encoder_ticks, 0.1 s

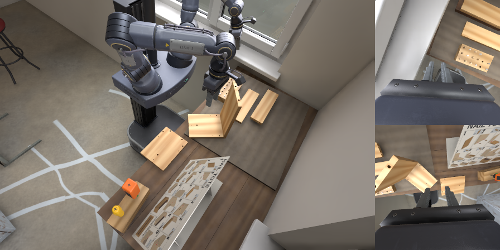R joints 10 21 40 85 -38 88 33, 465 -183 356, 9 -10 -99, -1 -100 10, 38. L joints 27 -12 -3 130 -24 33 4, 311 385 215, 32 12 -94, 34 -94 0, 18. Torso joints 588. Base. Camera 653 -681 970, -26 47 -84, 79 60 9
2159,2287,2501,3010,1613,3054,2420,38,2352,1913,2017,3532,1772,2429,2094,18,588,0,0,2048

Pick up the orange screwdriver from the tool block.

2277,2262,2509,3015,1635,3041,2150,38,2352,1913,2018,3533,1771,2428,2096,18,589,0,0,2048
